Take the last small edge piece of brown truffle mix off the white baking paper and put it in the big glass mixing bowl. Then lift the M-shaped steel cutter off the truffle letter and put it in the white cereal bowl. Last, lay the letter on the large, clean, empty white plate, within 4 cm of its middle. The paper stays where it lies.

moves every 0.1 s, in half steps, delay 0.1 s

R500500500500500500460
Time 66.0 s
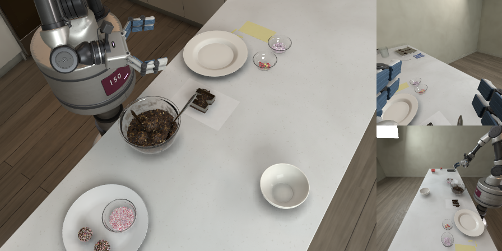C555 R468676443593517532527528408120e396601472

R501506504499498503460
R505514509499494509460
R512530519496486519500
R517548528495478530500
R521562537489472537460
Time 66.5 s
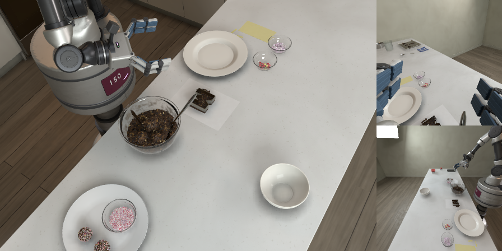C555 R470681446589526538530529409115e397601472

R523568543486468542461
R523572543482468541500
R525572542479468540500
R525574542475468540500
R523574543472468539500
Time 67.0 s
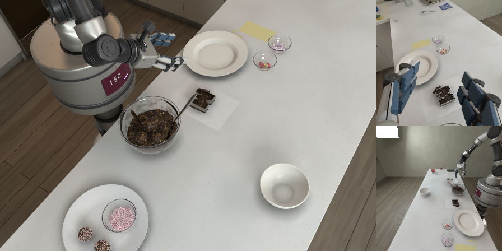C555 R476699456560560553544530415073e406603473

R524574544471468535500
R524574544470466533500
R526576544466466528500
R526578544465466525500
R526580546463464521500
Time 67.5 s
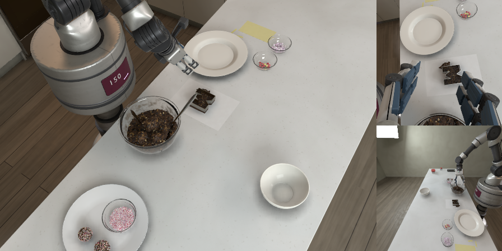C555 R482716466527584546559524423072e420606476

R529582547462464519500
R532584548461462515500
R532586550461460509500
R530586549463462504500
R529582547468464502500
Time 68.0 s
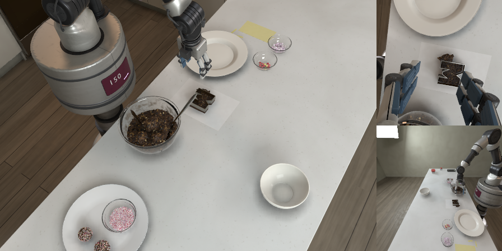C555 R489738478502598519580510441072e438613486

R525566537476470499500
R517546528484480498500
R508524514492490497500
R502508506497496499500
hold
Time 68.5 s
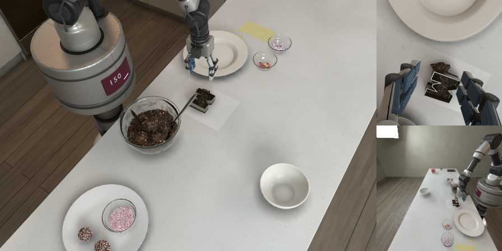C555 R495753487500600500591500459072e450621495

hold
R499500498
hold
hold
hold
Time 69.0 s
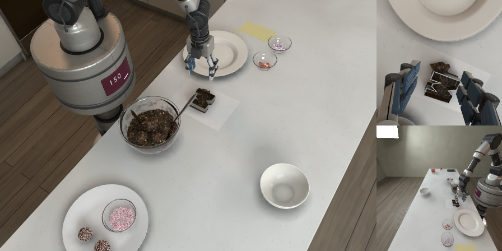C555 R495753487500600500591500459072e450621495

R499500498
hold
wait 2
R501514502500500500496
R503528503
R505550507
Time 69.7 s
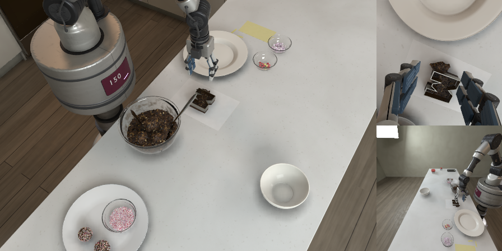C555 R495753487500600500591500459072e450621495

R507564506
R504572505
R503566501
R499556498
R497546497
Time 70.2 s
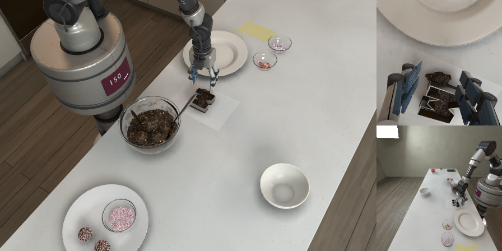C555 R496769488499600500591500459068e459632494

R499532498
R499520498
R502510499
hold
R500500500
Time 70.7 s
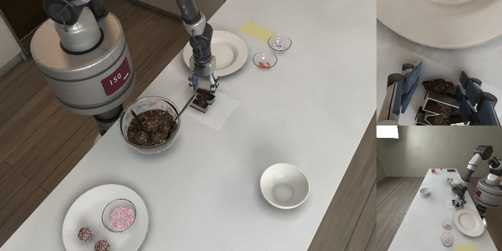C555 R496777488500600500591500459068e463638493

R498500501500500500468
hold
R500500500
hold
hold
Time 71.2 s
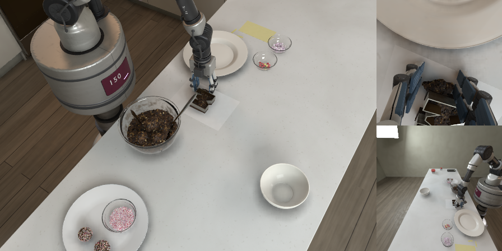C555 R496777488500600500591500459059e463638493

hold
hold
hold
hold
hold
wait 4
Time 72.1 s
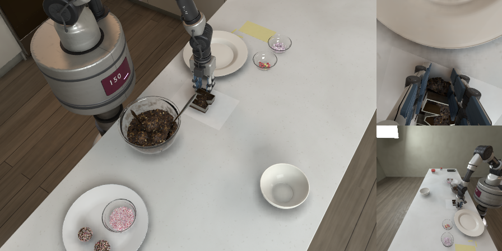C555 R496777488500600500591500459036e463638493

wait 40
R501500502
hold
hold
hold
R503500503
R505498509500500500492
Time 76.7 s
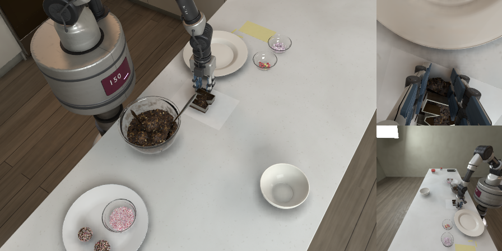C555 R496777488500600500591500459036e463638493

R506498510
R506498510
R504498505
R503496501
R500488500
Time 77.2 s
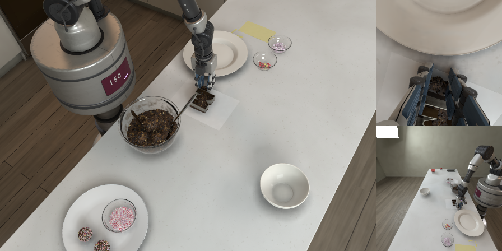C555 R497777490500600500591500459028e463638495

R500480500
R500464500
R500452500
R500442500
R500442500
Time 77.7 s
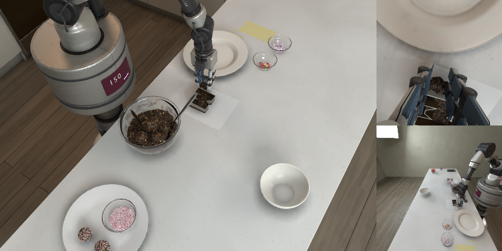C555 R498770490500600500591500459028e460633495

R500452500
R500470500
R500486500
hold
hold
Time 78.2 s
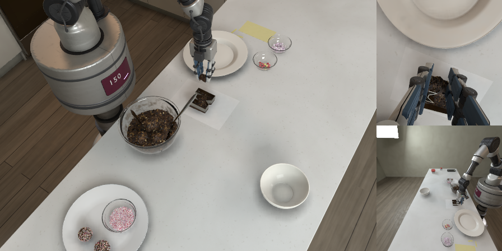C555 R497759490500600500591500459028e455626496

hold
R497498497498492501500
R495494491496484501500
R487490484494472502500
R482486477493460505500
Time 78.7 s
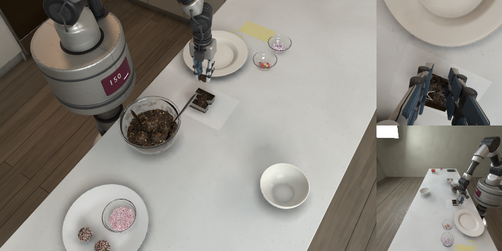C555 R497759489499600498594500466028e454625496

R478482472491452505500
R476482471490446508500
R476482471488446509500
R476480471489446511500
R476480471489446511500
